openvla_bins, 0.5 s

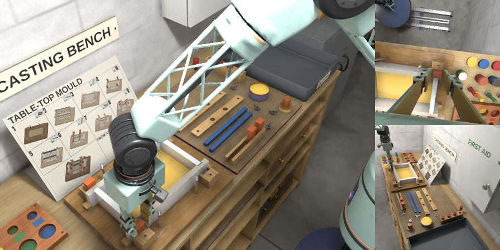R -131 260 986, -6 68 73, -67 52 -53, 39. Camera 996, 0 -72 -70

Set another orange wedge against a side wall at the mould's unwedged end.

131 113 119 128 128 128 57
